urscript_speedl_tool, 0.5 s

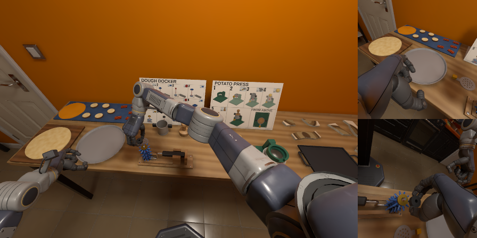R -187 530 372, 0 100 0, -48 0 -87, 24, tips 15 26 124, 24 64 126, 6 65 126, -10 41 60, -22 40 55. L -396 524 275, 40 79 46, 75 1 -67, 29, tips 16 -16 107, 16 -77 107, 6 -44 74, -10 -40 66, -22 -39 60. Base. Head -12 46. Camera 694, 0 72 70, 100 0 0

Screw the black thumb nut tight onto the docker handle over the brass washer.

speedl(in_tool([0.003, -0.001, -0.001, 0.00, 0.00, 0.00]), a=5) # right
rq_move(236) # right
set_thumb([0.000, 0.013, -0.004]) # right
set_index([-0.001, -0.009, -0.003]) # right
set_middle([0.000, -0.008, -0.003]) # right
set_ring([-0.001, 0.003, -0.006]) # right
set_little([-0.001, 0.003, -0.007]) # right
speedl(in_tool([0.000, 0.000, 0.000, 0.00, 0.00, 0.00]), a=5) # left
rq_move(177) # left
set_thumb([0.000, 0.000, 0.000]) # left
set_index([0.000, 0.000, 0.000]) # left
set_middle([0.000, 0.000, 0.000]) # left
set_ring([0.000, 0.000, 0.000]) # left
set_little([0.000, 0.000, 0.000]) # left
set_base([0.000, 0.000, 0.000])
set_head([0.00, 0.00])
